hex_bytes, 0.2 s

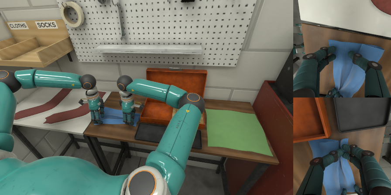R -123 581 558, -1 100 -4, -31 -4 -95, 0, tips 0 -5 142, 12 7 145, -12 6 145. L -296 579 591, 0 100 -1, 10 2 100, 29, tips 0 24 145, 12 -23 147, -12 -23 147. Base. Camera 596, -4 61 79, 100 7 0

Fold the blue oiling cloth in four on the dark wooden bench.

800800800800800800FFF8008008008008008008008008007FB803802800800800EA38007897D880085D7E480085E7E4800800800
